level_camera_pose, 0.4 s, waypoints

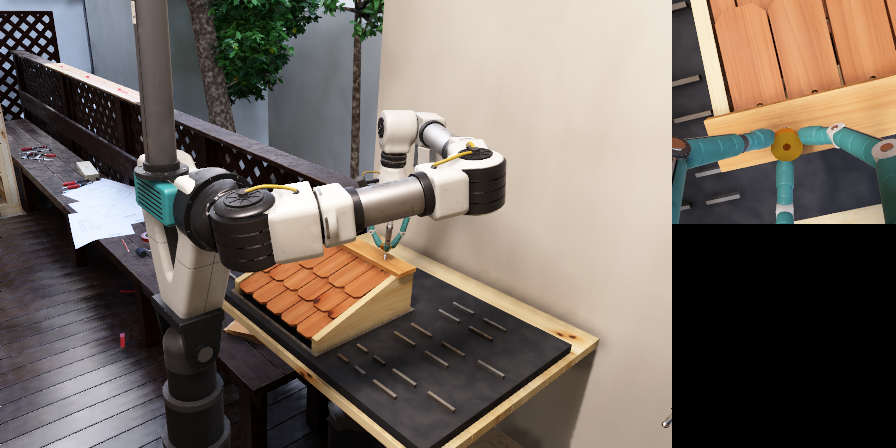R 144 570 1228, 0 100 0, 6 0 100, 21, tips 0 -15 200, 16 11 202, -14 9 201. Base. Camera 764, 1 39 92, 100 -3 0
R536643557500600500506500600021t500500500i500500500m500500500 B500500500

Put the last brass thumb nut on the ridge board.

R536646557500600500515500599006t500513496i484490494m514492495
